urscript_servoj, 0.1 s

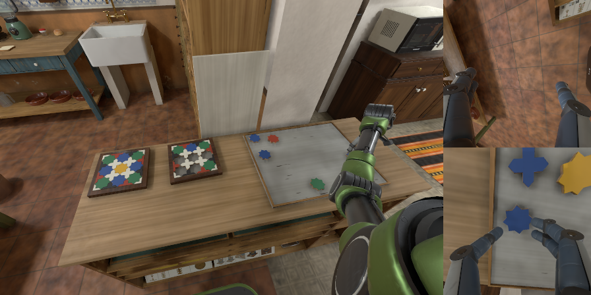R joints 46 49 59 -19 -73 -150, 545 -752 860, 0 1 -100, -25 97 1, 46, tips 0 -32 145, 12 31 147, -12 31 147. L joints 73 -20 119 0 -112 -1, 166 491 651, 13 42 -90, -27 -85 -44, 126, tips 0 75 145, 12 -74 147, -12 -74 146. Torso joints 494. Base. Head -12 47. Camera 110 -18 1499, 66 -14 -73, -21 -98 0
servoj([0.8045, 0.8524, 1.0265, -0.3336, -1.2764, -2.6259]) # right
rq_move(161) # right
set_thumb([0.000, -0.032, 0.145]) # right
set_index([0.012, 0.031, 0.147]) # right
set_middle([-0.012, 0.031, 0.147]) # right
servoj([1.2701, -0.3571, 2.0684, -0.0007, -1.9517, -0.0091]) # left
rq_move(0) # left
set_thumb([0.000, 0.075, 0.145]) # left
set_index([0.012, -0.074, 0.147]) # left
set_middle([-0.012, -0.074, 0.146]) # left
set_torso([0.494])
set_base([0.000, 0.000, 0.0000])
set_head([-0.2096, 0.8216])

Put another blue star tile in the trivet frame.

servoj([0.8104, 0.8384, 1.0013, -0.3277, -1.2439, -2.6182]) # right
rq_move(162) # right
set_index([0.012, -0.074, 0.146]) # left
set_base([0.000, 0.000, 0.0003])
